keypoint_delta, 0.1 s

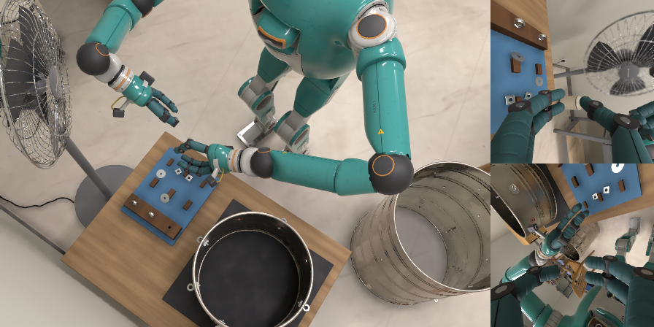R -128 1028 508, 71 64 -28, -28 63 73, 32, tips 0 -25 130, 12 24 131, -12 24 131. L -118 1129 450, -89 40 23, -30 -87 39, 21, tips 0 19 146, 12 -19 146, -12 -19 147. Base. Camera 1253, 4 93 36, 100 -4 0

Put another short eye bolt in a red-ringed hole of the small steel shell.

R511519500497505505499499499t500500500i500500500m500500500 L477486473519540516529538501t500500500i500500500m500500500 B500500500
